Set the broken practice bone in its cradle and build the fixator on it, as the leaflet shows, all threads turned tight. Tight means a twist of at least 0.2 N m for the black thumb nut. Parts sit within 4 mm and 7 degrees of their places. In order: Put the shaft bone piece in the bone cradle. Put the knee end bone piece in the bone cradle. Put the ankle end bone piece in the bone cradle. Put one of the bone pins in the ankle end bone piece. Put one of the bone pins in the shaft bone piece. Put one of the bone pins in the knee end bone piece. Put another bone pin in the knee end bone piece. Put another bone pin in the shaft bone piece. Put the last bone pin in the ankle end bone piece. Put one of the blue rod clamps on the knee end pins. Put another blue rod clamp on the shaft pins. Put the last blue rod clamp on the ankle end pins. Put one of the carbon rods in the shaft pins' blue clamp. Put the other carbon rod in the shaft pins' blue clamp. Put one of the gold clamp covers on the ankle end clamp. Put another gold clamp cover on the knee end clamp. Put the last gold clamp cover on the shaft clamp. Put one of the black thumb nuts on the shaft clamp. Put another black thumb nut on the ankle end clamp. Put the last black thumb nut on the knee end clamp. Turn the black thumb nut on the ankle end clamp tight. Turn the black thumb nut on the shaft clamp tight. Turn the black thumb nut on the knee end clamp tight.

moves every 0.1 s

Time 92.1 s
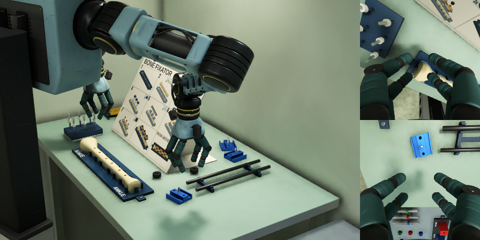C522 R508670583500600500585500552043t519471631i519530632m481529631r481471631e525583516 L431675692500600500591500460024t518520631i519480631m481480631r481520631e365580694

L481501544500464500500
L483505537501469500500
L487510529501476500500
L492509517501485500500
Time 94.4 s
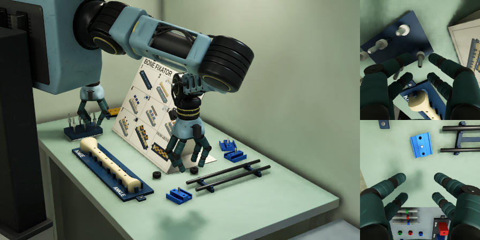C522 R508670583500600500585500552043t519471631i519530632m481529631r481471631e525583516 L425689707500600499600500503024t518520631i519480631m481480631r481520631e366586693

hold
hold
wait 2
Lt500490500i500509500m500505500r500495500
hold
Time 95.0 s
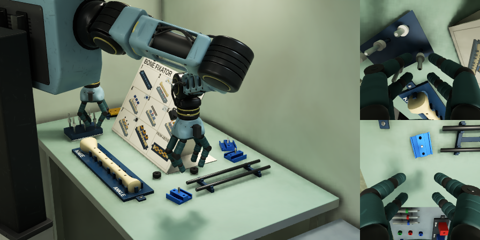C522 R508670583500600500585500552043t519471631i519530632m481529631r481471631e525583516 L425690707500600500600500502021t518519631i519481631m481480631r481520631e366587693

Lt500495500i500504500m500505500r500495500
Lt500496500i500504500m500505500r500495500
Lt500500499i500499500m500505500r500495500
Lt500498499i500502499m500502499r500498499
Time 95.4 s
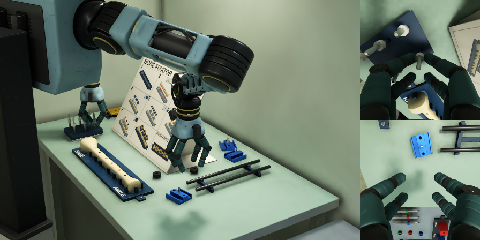C522 R508670583500600500585500552043t519471631i519530632m481529631r481471631e525583516 L425690707500600500600500502011t518513632i519486631m481487631r481514631e366587693

Lt500494498i500509497m500507497r500493497
Lt500489496i500517493m500513494r500487494
Lt500487495i500520491m500517492r500483492
Lm500512494r500487494
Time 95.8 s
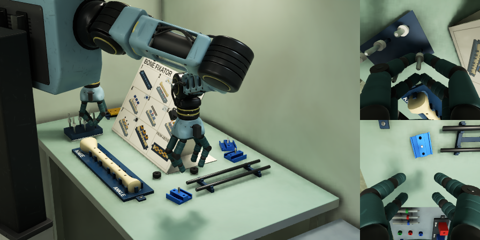C522 R508670583500600500585500552043t519471631i519530632m481529631r481471631e525583516 L425690708500600500600500503008t518511631i519487631m481494628r481506628e366587693

L499497499t500487494i500520490m500511494
L499491499i500520491e499494501
L499484499e498490502
L500477499
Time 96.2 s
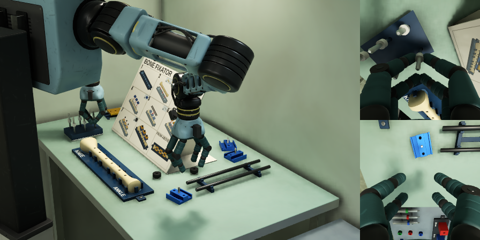C522 R508670583500600500585500552043t519471631i519530632m481529631r481471631e525582516 L425688707500600500600500503007t518511631i519487631m481494628r481506628e366585694

L502472492500504500500
L507469478500510500500
L513474460500519500500
L517484445500526500500
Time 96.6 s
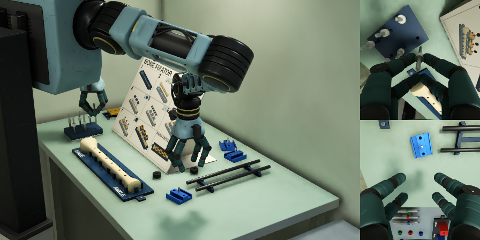C522 R508670583500600500585500552043t519471631i519530632m481529631r481471631e525583516 L427678702500600500600500493007t518511630i519487631m481494628r481506628e363581694

L520493435500531500500
L522498431500533500500
L523499430500534500500
L523500430499533500500e542506502
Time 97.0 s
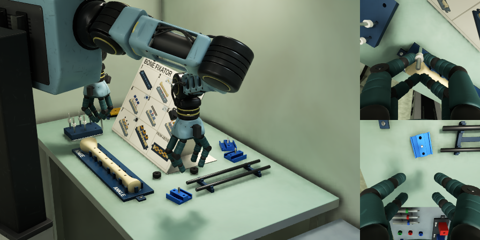C522 R508670583500600500585500552043t519471631i519530632m481529631r481471631e525583516 L434677680500600501590500457007t518511630i519487631m481494628r481506628e370582695

L522500430499533500500
L522500431499533500500
L522499431499534500500
L522499430500534500500
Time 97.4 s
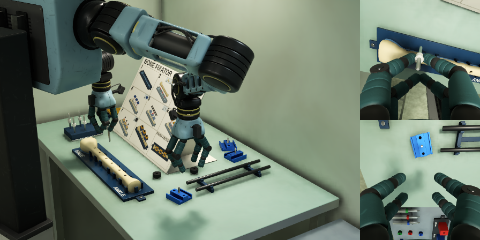C522 R508670583500600500585500552043t519471631i519530632m481529631r481471631e525583516 L441677657500600500568501426007t518511630i519487631m481494628r481506628e386585694

L522499430500533500500
L521500430499533500500
L521499432499533499500
L521500434499532499500
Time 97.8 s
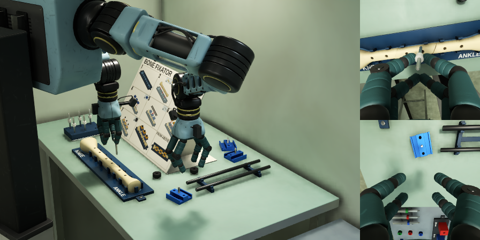C522 R508670583500600500585500552043t519471631i519530632m481529631r481471631e525583516 L449677633499600501534501406007t518511630i519487631m481494628r481506628e406590687

L518502441499528499500e549508467
L514508452499523500500e539509469
L509510467499516500500
hold
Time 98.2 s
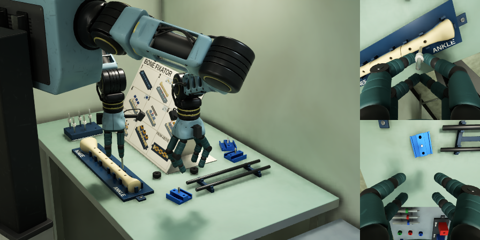C522 R508670583500600500585500552043t519471631i519530632m481529631r481471631e525583516 L455679616499600500506500400007t518511630i519487631m481494628r481506628e420593676

L501503494500503499500
hold
hold
Lt500488496i500521490
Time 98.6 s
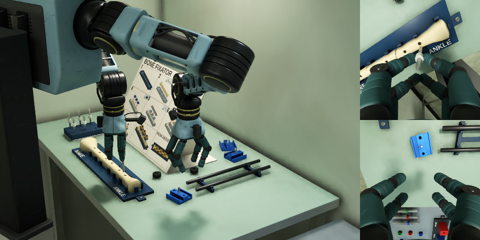C522 R508670583500600500585500552043t519471631i519530632m481529631r481471631e525583516 L455680615500600500503500400007t518511630i519487631m481494628r481506628e421594675

hold
hold
L498499501
Lt500489495i500518492m500509496r500491496
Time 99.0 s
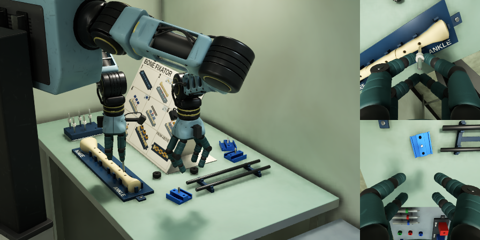C522 R508670583500600500585500552043t519471631i519530632m481529631r481471631e525583516 L455680614500600500503500400007t518511631i519488631m481494628r481506628e421594675

L498500501i500517492m500508496r500492496
Lt500490496i500516493m500507497r500493497
L498500500t500491496
hold
Li500515493m500507497r500493497
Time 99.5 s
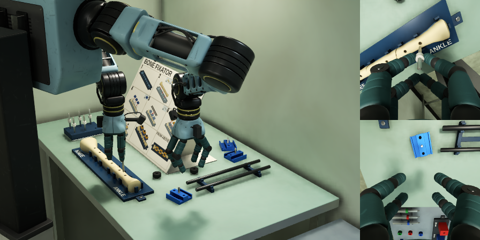C522 R508670583500600500585500552043t519471631i519530632m481529631r481471631e525583516 L455680615500600500503500400007t518511631i519488631m481494628r481506628e421593675

L499500500
L500501500500500501500t500490495i500517492m500508496r500492496
L502502500
L503502499500500502500
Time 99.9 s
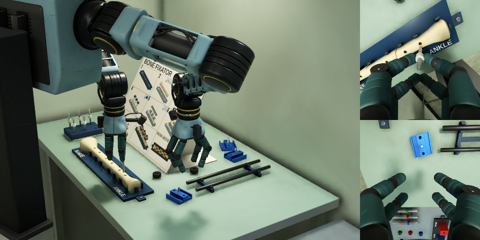C522 R508670583500600500585500552043t519471631i519530632m481529631r481471631e525583516 L456680615499600500503500400007t518511631i519488631m481494628r481506628e421594675

L503503499t500488495i500519491m500510495r500490495
L501503499501500501500i500520490m500511494r500489494
L500503500
L499503500
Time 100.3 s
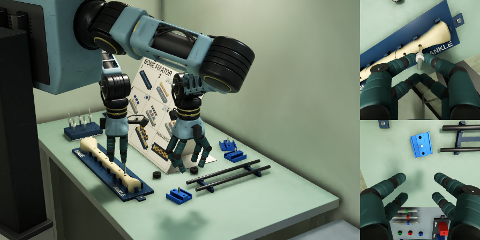C522 R508670583500600500585500552043t519471631i519530632m481529631r481471631e525583516 L457681615497600501503501400007t518511631i519488631m481494628r481506628e422594674

L499503500t500487495
L499504500
hold
L498503500
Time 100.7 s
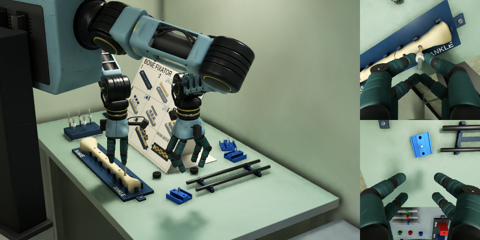C522 R508670583500600500585500552043t519471631i519530632m481529631r481471631e525583516 L457683615497600501503501400007t518511631i519488631m481494628r481506628e422595673

L498503500
hold
hold
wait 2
L499502500
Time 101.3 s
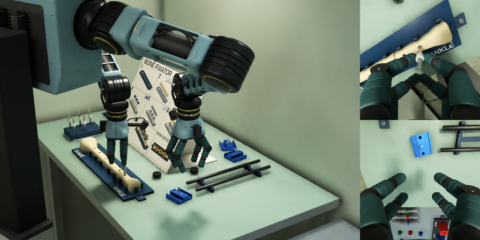C522 R508670583500600500585500552043t519471631i519530632m481529631r481471631e525583516 L457683615497600501503501400007t518511631i519488631m481494628r481506628e422595673

L499505500
L499508500499500501500
L499509500
L500509501498500502500
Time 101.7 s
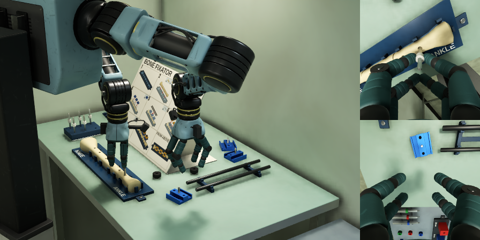C522 R508670583500600500585500552043t519471631i519530632m481529631r481471631e525583516 L457686615496600501503501400007t518511631i519488631m481494628r481506628e422597673

L500509501
L500507501
L499505500
hold
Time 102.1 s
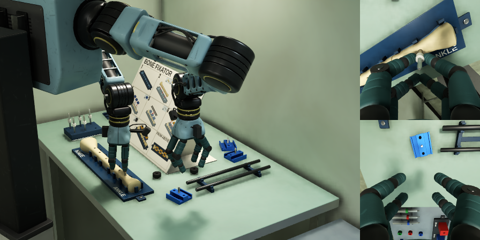C522 R508670583500600500585500552043t519471631i519530632m481529631r481471631e525583516 L457688615495600499503499400007t518511631i519488631m481494628r481506628e422598672

L499501500500500500500
L499500500
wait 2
Lt500494498i500510496m500506498r500494498
Lt500499500i500501500m500501500r500501500
Lt500502500i500498500m500498500r500502500
Lt500504500i500496500m500496500r500504500
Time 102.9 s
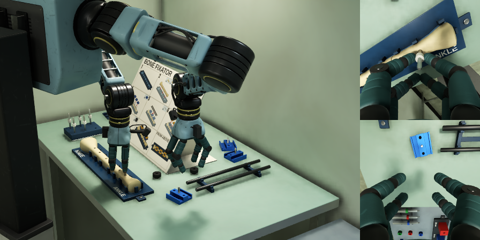C522 R508670583500600500585500552043t519471631i519530632m481529631r481471631e525583516 L457689615495600499503499400010t518513632i519486631m481493629r481508629e422598672

Lt500508500i500493500m500491501r500508501
Lt500508500i500492500m500490502r500509502
Lt500505500i500496500m500491502r500509502
hold
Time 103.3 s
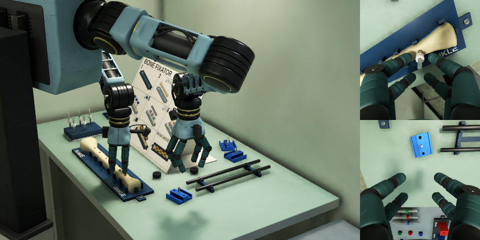C522 R508670583500600500585500552043t519471631i519530632m481529631r481471631e525583516 L457689615495600499503499400025t518521631i519479631m481484630r481515630e422598672

Lm500496501r500504501
Lt500499500
L498495500
L498488500r500501500
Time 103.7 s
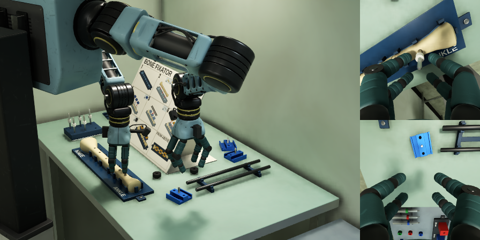C522 R508670583500600500585500552043t519471631i519530632m481529631r481471631e525583516 L457688615495600499503499400024t518520631i519480631m481481631r481519631e422598672

L498478500m500499500r500501500
L498469500
L496465507500495500500
L492468518500485500500
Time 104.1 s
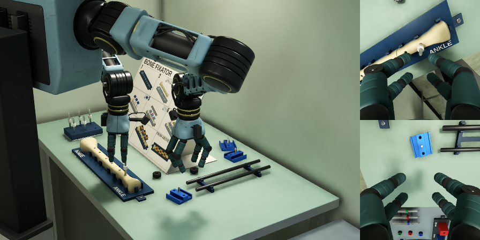C522 R508670583500600500585500552043t519471631i519530632m481529631r481471631e525583516 L457678616495600499506499400024t518520631i519480631m481480631r481520631e422594675

L486477531500474500500
L482488540500466500500
L479495546500462500500
L479499548501461500500
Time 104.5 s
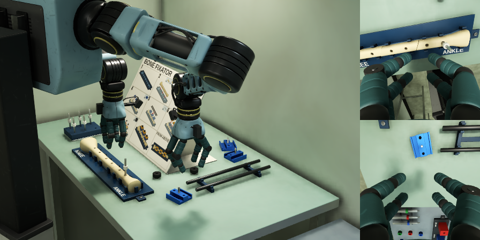C522 R508670583500600500585500552043t519471631i519530632m481529631r481471631e525583516 L451674629496600497543499410024t518520631i519480631m481480631r481520631e411590684

L479500548501460500500
L478500547501460500500
L478500547501460500500
L478500548501460500500
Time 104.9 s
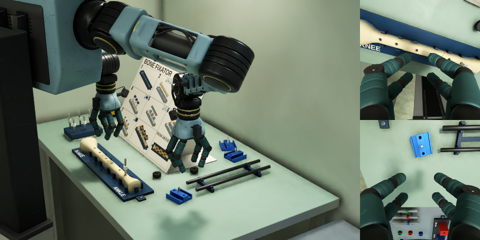C522 R508670583500600500585500552043t519471631i519530632m481529631r481471631e525582516 L445674645498600496579499438024t518520631i519480631m481480631r481520631e394589692

L478500548501460500500
L479500548501460500500
L479500547502460500500e459491504
L479500547502460500500
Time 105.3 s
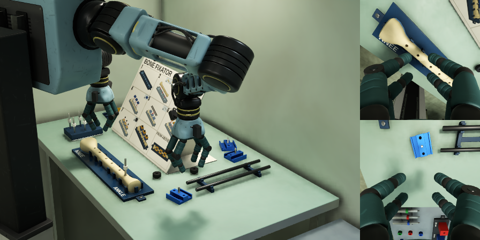C522 R508670583500600500585500552043t519471631i519530632m481529631r481471631e525582516 L438674661500600497598499481024t518520631i519480631m481480631r481520631e378587694

L479500547502460500500
L480499547501460500500
L479500547501461501500
L479500547501461501500
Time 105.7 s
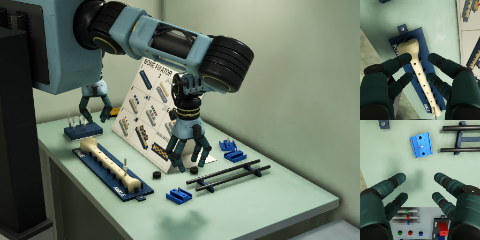C522 R508670583500600500585500552043t519471631i519530632m481529631r481471631e525583516 L432674677501600498596500527024t518520631i519480631m481480631r481520631e366584694

L479500547501460501500
L479499547501460501500
L480500546501461501500
L480501545501462501500
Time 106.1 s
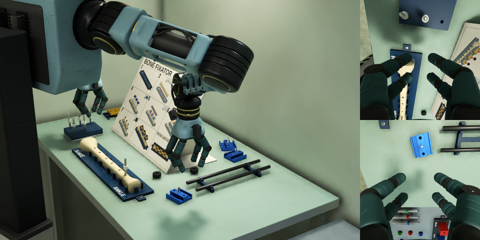C522 R508670583500600500585500552043t519471631i519530632m481529631r481471631e525583516 L425674693501600499574500567024t518520631i519480631m481480631r481520631e357583692

L483506540502466501500
L485513533501471501500e500500500
L489514523501480500500e504502501
L494510513501489500500
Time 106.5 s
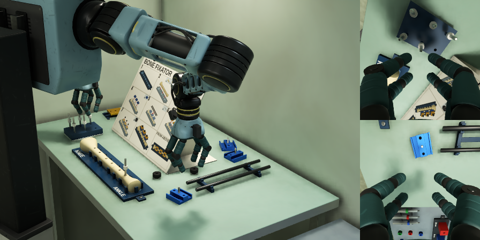C522 R508670583500600500585500552043t519471631i519530632m481529631r481471631e525583516 L420678704500600499549501587024t518520631i519480631m481480631r481520631e356583691

hold
hold
hold
hold
hold
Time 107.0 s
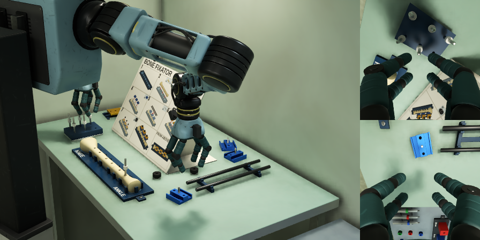C522 R508670583500600500585500552043t519471631i519530632m481529631r481471631e525583516 L420678705500600500548500588024t518520631i519480631m481480631r481520631e356584692

L500499499
L500499498
hold
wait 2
L499506499
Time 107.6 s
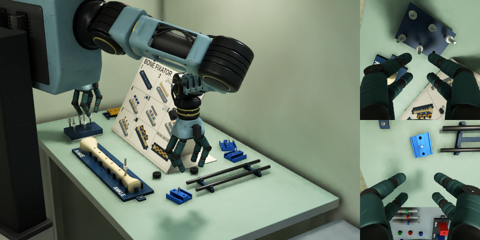C522 R508670583500600500585500552043t519471631i519530632m481529631r481471631e525583516 L420678705500600500548500588024t518520631i519480631m481480631r481520631e356584692

L499513499
L499519499
L499522499
L499521499
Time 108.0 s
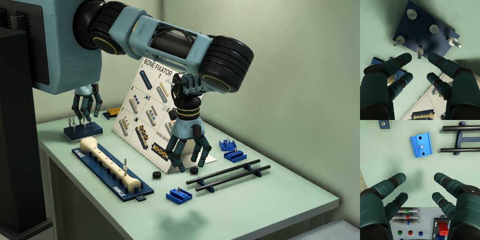C522 R508670583500600500585500552043t519471631i519530632m481529631r481471631e525583516 L420684705500600500548500588024t518520631i519480631m481480631r481520631e358586692

L499519499
L499514499
L499510499
hold
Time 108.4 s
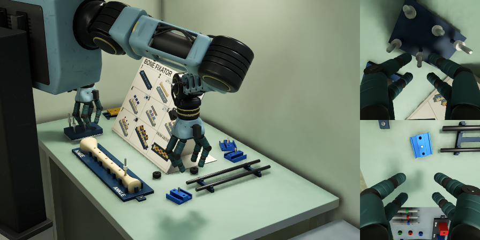C522 R508670583500600500585500552043t519471631i519530632m481529631r481471631e525583516 L420689705500600500548500588024t518520631i519480631m481480631r481520631e360588692

hold
hold
hold
Lt500494500i500510500m500510500r500490500
hold
